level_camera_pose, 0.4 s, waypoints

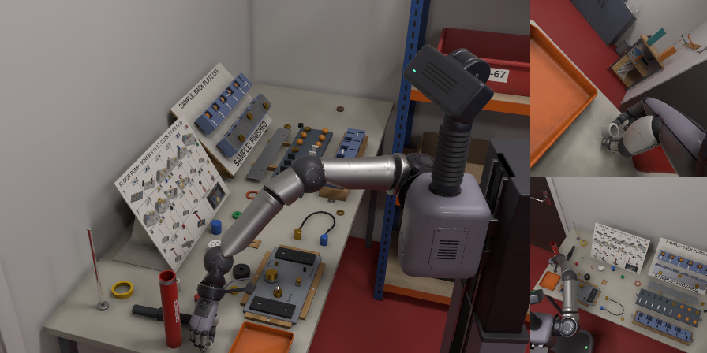R -132 1109 1026, 0 100 0, -39 0 -92, 10, tips 13 22 105, 13 54 106, 5 36 62, -8 34 55. Base. Camera 1126, 0 53 85, 100 0 0
R467777507500600500461500408010t500500500i500500500m500500500r500500500 B500500500

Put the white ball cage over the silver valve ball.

R467776507500600500461500408000t500511498i501490498m500500495r500500496
